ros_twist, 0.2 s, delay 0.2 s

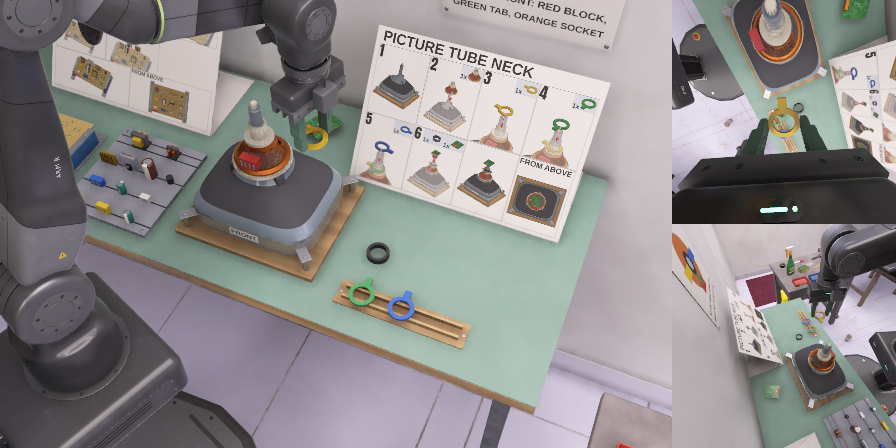R 513 -83 1045, 0 0 -100, 100 5 0, 45. Base. Camera -37 -731 1878, 42 46 -78, 71 -71 -4

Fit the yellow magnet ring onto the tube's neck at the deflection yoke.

twist: {linear: {x: -0.014, y: 0.214, z: 0.018}, angular: {x: 0.02, y: -0.02, z: 0.52}}
gripper: {position: 0.035}
cmd_vel: {linear: {x: 0.000, y: 0.000}, angular: {z: 0.00}}
